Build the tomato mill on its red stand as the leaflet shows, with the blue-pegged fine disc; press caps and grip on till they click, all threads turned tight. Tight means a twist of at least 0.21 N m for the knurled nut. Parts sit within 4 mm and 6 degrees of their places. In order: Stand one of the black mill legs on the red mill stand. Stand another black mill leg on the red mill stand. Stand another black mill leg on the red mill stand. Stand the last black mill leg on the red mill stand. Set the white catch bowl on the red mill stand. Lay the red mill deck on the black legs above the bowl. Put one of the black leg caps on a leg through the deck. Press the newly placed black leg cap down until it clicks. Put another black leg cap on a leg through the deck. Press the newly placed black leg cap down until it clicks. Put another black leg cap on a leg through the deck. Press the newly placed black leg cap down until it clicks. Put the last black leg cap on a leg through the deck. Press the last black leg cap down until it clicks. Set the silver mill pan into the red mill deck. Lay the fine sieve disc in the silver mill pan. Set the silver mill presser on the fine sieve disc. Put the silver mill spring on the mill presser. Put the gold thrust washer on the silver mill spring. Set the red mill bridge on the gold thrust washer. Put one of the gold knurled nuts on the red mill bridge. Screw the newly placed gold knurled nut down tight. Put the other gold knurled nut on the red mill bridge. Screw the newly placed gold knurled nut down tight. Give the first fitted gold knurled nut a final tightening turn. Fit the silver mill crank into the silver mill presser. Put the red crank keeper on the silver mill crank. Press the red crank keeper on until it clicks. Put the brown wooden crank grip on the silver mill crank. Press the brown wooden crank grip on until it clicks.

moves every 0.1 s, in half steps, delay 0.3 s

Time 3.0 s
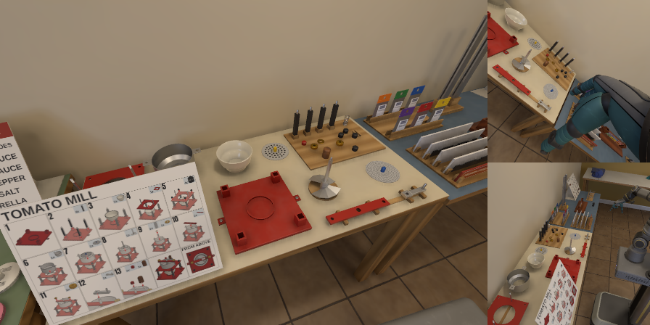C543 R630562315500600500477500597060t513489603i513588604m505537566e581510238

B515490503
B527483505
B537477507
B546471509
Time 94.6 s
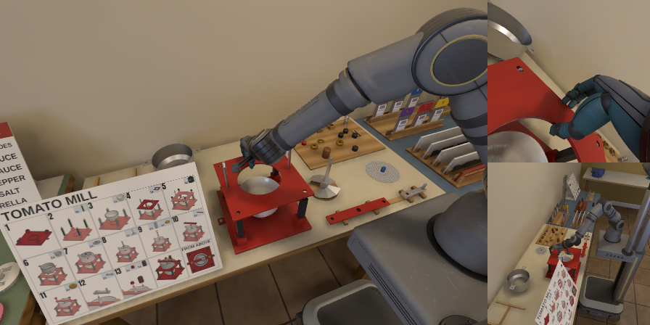C543 R498620379496597524471476592038t512511605i519559606m504562605e566529325

R503508499
R503504499
hold
hold
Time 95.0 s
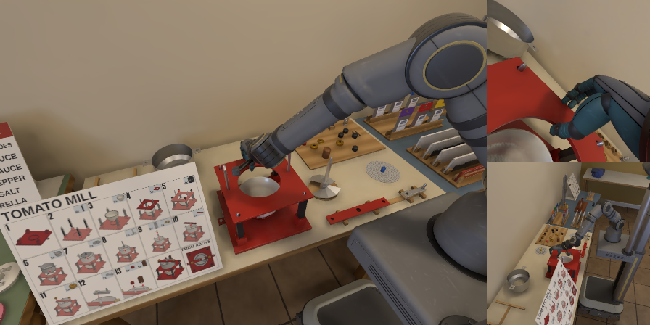C543 R498622379496597524471475592038t512511605i519559606m504562605e565530325

hold
R502506501498500499500t502519497i499487497m500493498
Rt500499500i500499500m500499500
Ri500501500m500501500
Rt500499500i500502500m500502500
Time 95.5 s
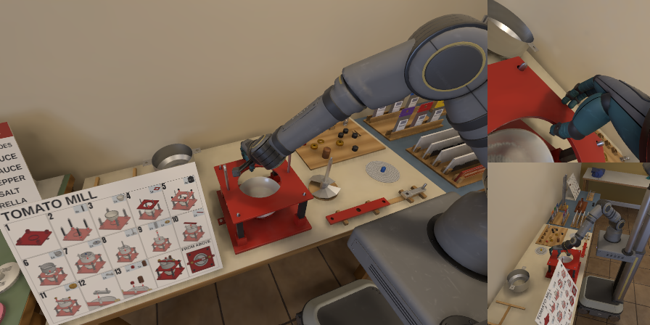C543 R498622379495597525471475592038t512511605i519559606m504562605e565530325

Rt500499500i500503500m500503500
Rt500498499i500504500m500504500
Rt500496499i500512499m500510500
Rt501493500i500519499m500516500
